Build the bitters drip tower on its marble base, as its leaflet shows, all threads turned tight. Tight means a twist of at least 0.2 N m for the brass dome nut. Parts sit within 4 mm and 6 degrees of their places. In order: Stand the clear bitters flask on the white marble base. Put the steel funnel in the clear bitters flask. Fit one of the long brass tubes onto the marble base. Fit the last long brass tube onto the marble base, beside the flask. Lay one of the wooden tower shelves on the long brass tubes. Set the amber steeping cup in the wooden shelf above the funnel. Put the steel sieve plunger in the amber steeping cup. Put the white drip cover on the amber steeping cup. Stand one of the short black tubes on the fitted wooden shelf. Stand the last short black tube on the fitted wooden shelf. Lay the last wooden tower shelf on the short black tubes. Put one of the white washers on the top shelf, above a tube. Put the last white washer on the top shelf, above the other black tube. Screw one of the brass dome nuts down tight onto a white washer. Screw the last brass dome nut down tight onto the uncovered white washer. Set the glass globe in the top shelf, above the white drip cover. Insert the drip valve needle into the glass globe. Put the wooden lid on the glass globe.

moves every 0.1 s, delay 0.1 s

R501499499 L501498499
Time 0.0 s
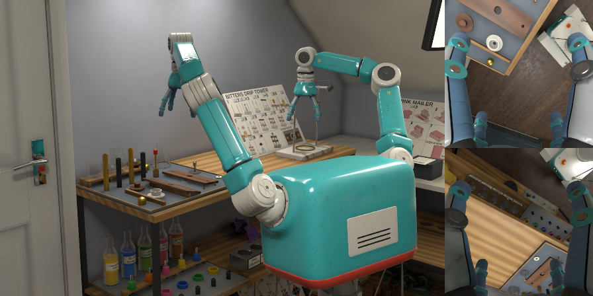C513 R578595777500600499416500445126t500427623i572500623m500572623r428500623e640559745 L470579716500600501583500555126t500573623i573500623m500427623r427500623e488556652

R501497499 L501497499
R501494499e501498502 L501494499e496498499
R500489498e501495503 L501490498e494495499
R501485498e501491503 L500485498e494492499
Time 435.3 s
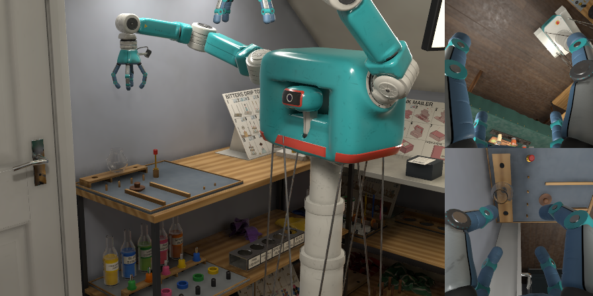C513 R421568768500600501502501400065t500461623i539500623m500539623r461500623e484526802 L515502574499600500443500582126t500573623i573500623m500427623r427500623e571486603

R484547508 L498500500
R483549507 L497500500
R484548507
R485547508
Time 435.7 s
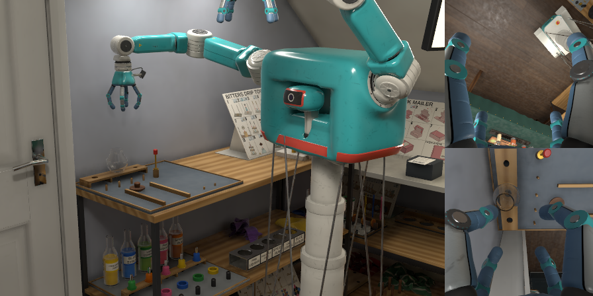C513 R415588771500600500503500400065t500461623i539500623m500539623r461500623e481532800 L515502574499600500443500582126t500573623i573500623m500427623r427500623e572486603

R486546509
R487544508 L500499501
R489539505500501500500 L499499500
R494527503
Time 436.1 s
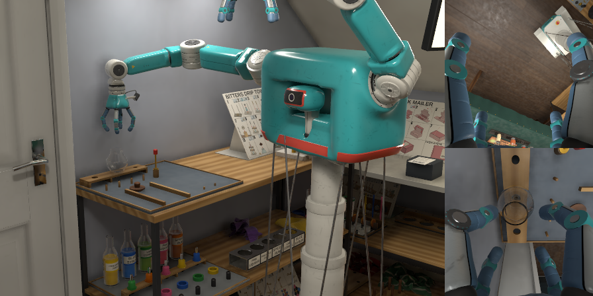C513 R408608774500600500503500400065t500461623i539500623m500539623r461500623e476542796 L516502575499600500443500582126t500573623i573500623m500427623r427500623e572486603

R499516502
R501506501
hold
R500498500
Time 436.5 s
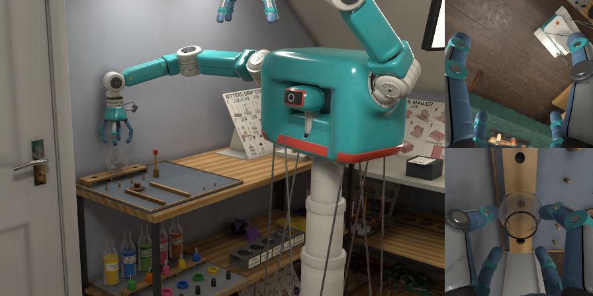C513 R407617775501600500502500400065t500461623i539500623m500539623r461500623e474547794 L516502575499600500443500582126t500573623i573500623m500427623r427500623e571486603

hold
R501499500
R501503498499499500500
R500508496
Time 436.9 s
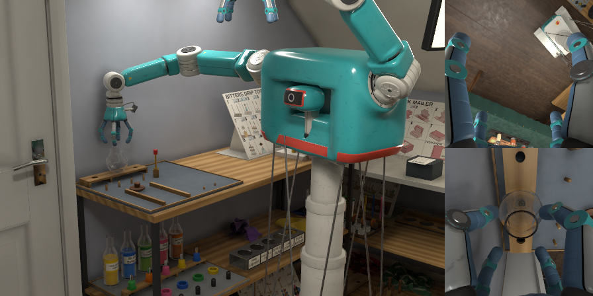C513 R407617775500600500502500400065t500461623i539500623m500539623r461500623e474547794 L516502575499600500443500582126t500573623i573500623m500427623r427500623e571486603

R499514496
R500517498500499501500t500504500i496500500m500496500r504500500
R501514499t500505500i495500500m500495500r505500500
R501510500t500505500i495500500m500495500r505500500
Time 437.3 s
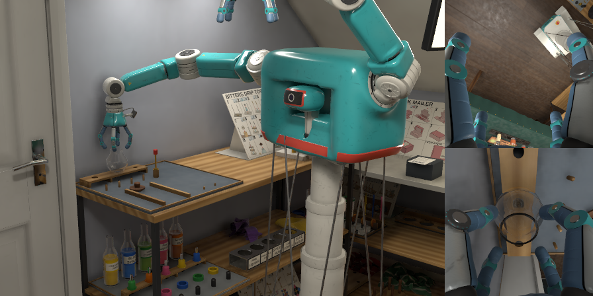C513 R406623773500600500503500400064t500461623i539500623m500539623r461500623e473550793 L516502575499600500443500582126t500573623i573500623m500427623r427500623e571486603

R501505500t500505500i495500500m500495500r505500500
Rt500505500i495500500m500495500r505500500
Rt500505500i495500500m500494500r505500500
Rt500505500i495500500m500494500r505500500
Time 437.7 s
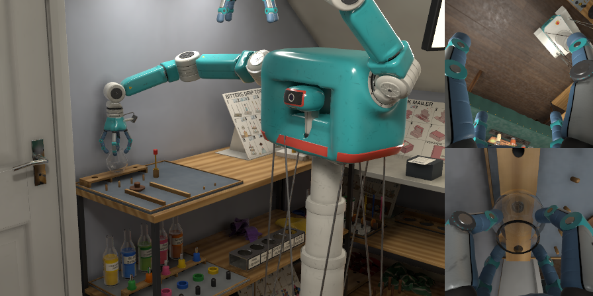C513 R406626773500600500504500400051t500468623i533500623m500533623r467500623e473551793 L516502575499600500443500582126t500573623i573500623m500427623r427500623e571486603

Rt500505500i495500500m500494500r505500500
Rt500501500i495500500m500494500r505500500
Rt500503499i496500499m500496499r503500499
Rt500507497i490500496m500490496r509500497
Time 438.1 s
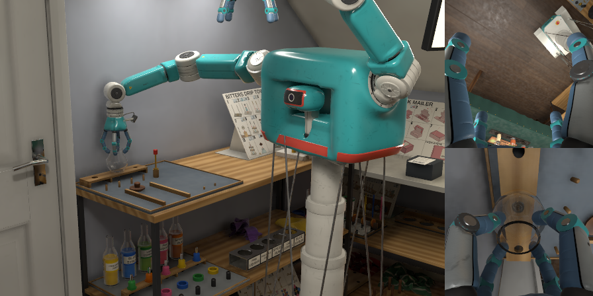C513 R406626773500600500504500400044t500471624i529500624m500528624r471500623e473551793 L516502575499600500443500582126t500573623i573500623m500427623r427500623e571486603

Rt500512495i484500493m500484493r515500494
Rt500513495i483500493m500482492r517500493
R500497501m500483493
R500493501t500512496r516500494
